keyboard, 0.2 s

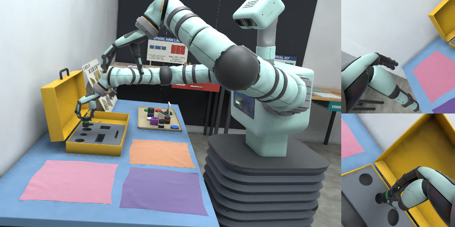R -306 374 1110, -1 100 1, -96 0 -27, 18, tips 13 22 104, 18 54 105, 3 53 105. L -118 117 792, 0 100 0, 99 0 17, 81, tips 13 10 103, 18 -89 104, 3 -90 105. Base. Camera 488, 3 28 96, 99 -11 0

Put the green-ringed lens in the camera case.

R> a4 f17 s1 x15
